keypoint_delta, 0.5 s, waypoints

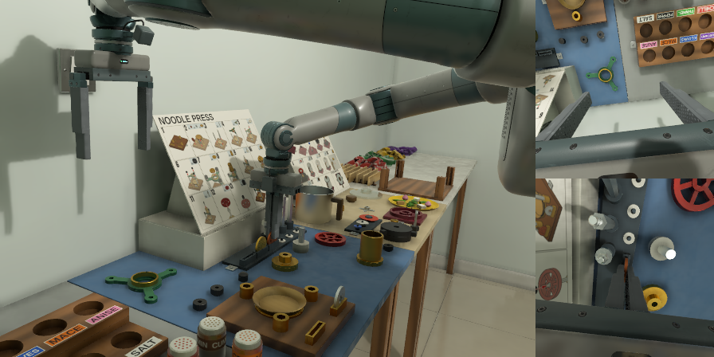R 33 399 1110, 0 100 0, 87 0 -49, 4. L -268 136 794, 0 100 0, -49 0 -87, 128. Base. Camera 449, 1 22 98, 100 -5 0

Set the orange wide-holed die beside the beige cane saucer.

R508454451503499498496499503 L500500500 B500500500
